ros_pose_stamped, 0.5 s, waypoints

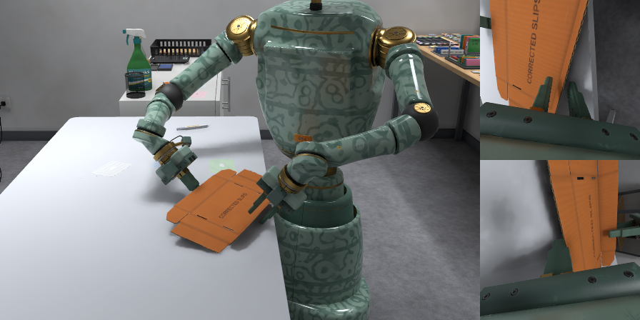R 528 -144 783, -6 70 -71, -5 71 71, 0. L 570 57 786, 5 -61 -79, -6 79 -61, 27. Base. Camera 1640 591 1405, -81 -45 -37, -48 88 0
right_pose: {position: {x: 0.5284, y: -0.1442, z: 0.7827}, orientation: {x: 0.037, y: -0.923, z: -0.382, w: 0.019}}
right_gripper: {position: 0.0000}
left_pose: {position: {x: 0.5703, y: 0.0573, z: 0.7862}, orientation: {x: -0.036, y: 0.946, z: -0.322, w: 0.014}}
left_gripper: {position: 0.0265}
base: {forward: 0.0000, left: 0.0000, turn_left: 0.000}

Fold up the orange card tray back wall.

right_pose: {position: {x: 0.5279, y: -0.1443, z: 0.7833}, orientation: {x: 0.037, y: -0.923, z: -0.382, w: 0.019}}
left_pose: {position: {x: 0.5674, y: 0.0420, z: 0.7842}, orientation: {x: -0.038, y: 0.982, z: -0.184, w: 0.006}}
left_gripper: {position: 0.0666}
base: {forward: -0.0001, left: -0.0001, turn_left: -0.001}
